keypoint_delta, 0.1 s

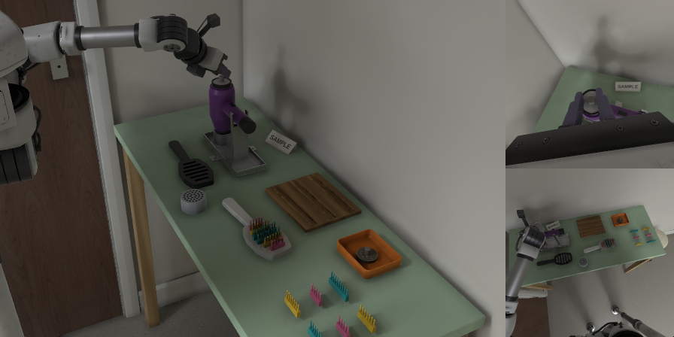R -80 621 1419, 43 67 61, 81 0 -58, 24. Base. Camera 829, 0 54 84, 100 0 0

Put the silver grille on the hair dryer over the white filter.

R500484482483514495499517479 B500500500
